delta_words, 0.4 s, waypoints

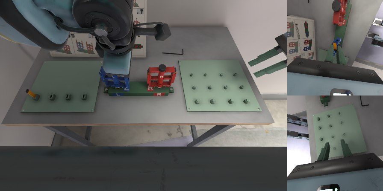R 369 347 303, -61 79 0, -1 0 100, 36. L -50 290 257, -1 95 31, -8 31 -95, 11. Base. Head 0 60. Camera 442, 0 87 50, 100 0 0

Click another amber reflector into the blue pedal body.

R right 0 L left 1 down 2 away 12 tipnear 15 close 11 E500500
